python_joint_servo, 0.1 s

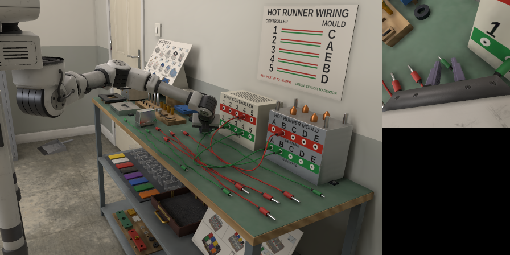R joints -43 94 109 84 129 83 -107, 898 167 23, 38 61 -70, 84 -54 -1, 27. Torso joints 632. Base. Camera 147 -995 505, 48 82 -32, 87 -50 3
arm.servo_j([-0.751, 1.644, 1.898, 1.465, 2.255, 1.442, -1.868])
arm.gripper.move(0.027)
torso.move(0.632)
base.move(0.000, 0.000, 0.000)

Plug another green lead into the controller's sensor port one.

arm.servo_j([-0.750, 1.632, 1.907, 1.450, 2.266, 1.426, -1.865])
